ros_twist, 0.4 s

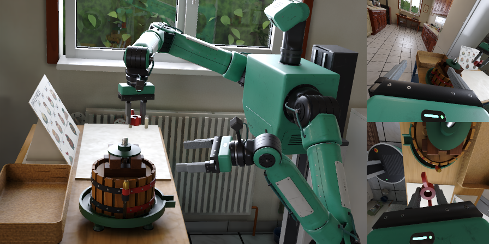R 595 16 274, -1 -1 -100, 99 10 -1, 35. L 539 417 313, 88 -42 -20, -40 -91 13, 110. Base. Camera 889 1539 801, -27 -91 -32, -96 26 7

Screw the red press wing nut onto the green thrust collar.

right_twist: {linear: {x: 0.085, y: 0.215, z: 0.071}, angular: {x: -0.01, y: 0.00, z: 0.21}}
right_gripper: {position: 0.000}
left_twist: {linear: {x: 0.000, y: 0.000, z: 0.000}, angular: {x: 0.00, y: 0.00, z: 0.00}}
left_gripper: {position: 0.110}
cmd_vel: {linear: {x: 0.000, y: 0.000}, angular: {z: 0.000}}
